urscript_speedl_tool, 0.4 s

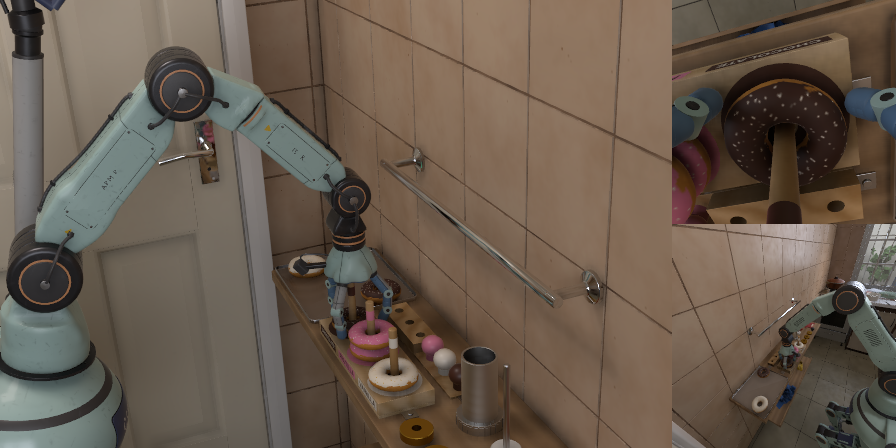R -25 855 1503, -1 100 -1, 42 1 91, 89, tips 0 -52 147, 45 26 146, -45 26 147. Base. Camera 903, -3 40 91, 100 7 0

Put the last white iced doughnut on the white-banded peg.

speedl(in_tool([0.013, 0.014, -0.059, 0.00, 0.00, 0.00]), a=5)
rq_move(84)
set_thumb([0.000, -0.007, 0.000])
set_index([0.007, 0.006, 0.000])
set_middle([-0.007, 0.005, 0.000])
set_base([0.000, 0.000, 0.000])
